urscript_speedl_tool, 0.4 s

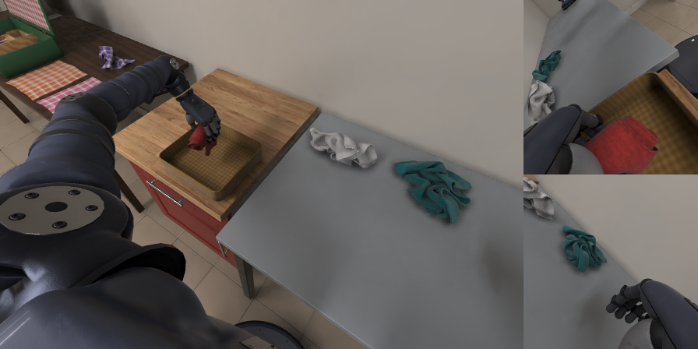R 553 494 58, 6 98 17, 34 -17 92, 59, tips 15 10 125, 21 84 126, 4 84 126, -12 85 122, -27 87 109. L -193 555 592, -4 100 2, -86 -5 50, 33, tips 15 -24 125, 21 -71 125, 4 -72 125, -12 -67 122, -28 -68 109. Base. Head 35 52. Camera 1477, 0 79 62, 100 0 0

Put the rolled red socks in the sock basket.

speedl(in_tool([0.000, 0.000, 0.000, 0.00, 0.00, 0.00]), a=5) # right
rq_move(97) # right
set_thumb([0.000, 0.000, 0.000]) # right
set_index([0.000, 0.000, 0.000]) # right
set_middle([0.000, 0.000, 0.000]) # right
set_ring([0.000, 0.000, 0.000]) # right
set_little([0.000, 0.000, 0.000]) # right
speedl(in_tool([-0.005, 0.003, 0.068, 0.00, 0.00, 0.00]), a=5) # left
rq_move(171) # left
set_thumb([0.000, 0.000, 0.000]) # left
set_index([0.000, 0.000, 0.000]) # left
set_middle([0.000, 0.000, 0.000]) # left
set_ring([0.000, 0.000, 0.000]) # left
set_little([0.000, 0.000, 0.000]) # left
set_base([0.000, 0.000, 0.000])
set_head([0.00, 0.00])
